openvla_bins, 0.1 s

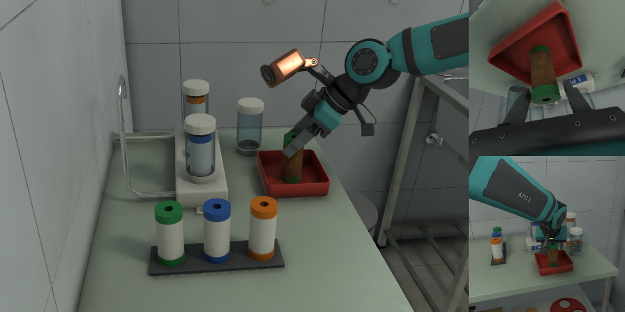R 117 -28 944, -61 62 50, -20 49 -85, 59. Camera 536, 3 -87 -50

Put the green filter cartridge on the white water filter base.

125 118 115 128 126 127 137
